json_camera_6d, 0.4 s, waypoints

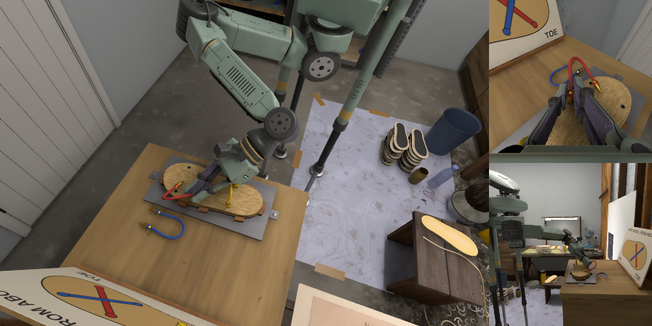R -109 69 590, -77 60 22, -44 -75 49, 11. Camera 1438, 5 -56 -82
{"arm": {"position": [-0.109, 0.069, 0.590], "rotation": [-0.458, -0.275, -0.845, -0.444, -0.753, 0.486], "gripper": 0.011}}

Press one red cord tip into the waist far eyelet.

{"arm": {"position": [-0.103, 0.069, 0.593], "rotation": [-0.647, -0.108, -0.755, -0.441, -0.755, 0.485], "gripper": 0.000}}
